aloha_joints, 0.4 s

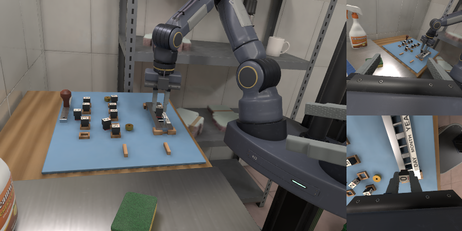R joints 91 22 77 121 -50 59 -41, 322 -369 82, 0 0 -100, -82 58 -1, 23. L joints 15 14 2 118 68 69 56, 419 97 262, 22 -96 -18, -96 -25 15, 110. Torso joints 514. Base. Camera 813 219 416, -62 -66 -42, -76 64 12
[0.257, 0.249, 0.027, 2.051, 1.179, 1.208, 0.982, 1.00, 1.583, 0.388, 1.347, 2.109, -0.872, 1.029, -0.722, 0.21, 0.514, 0.000, 0.000, 0.000]

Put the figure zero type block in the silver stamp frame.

[0.257, 0.249, 0.027, 2.051, 1.179, 1.208, 0.984, 1.00, 1.646, 0.396, 1.401, 2.147, -0.887, 1.032, -0.884, 0.16, 0.514, 0.000, 0.000, 0.000]
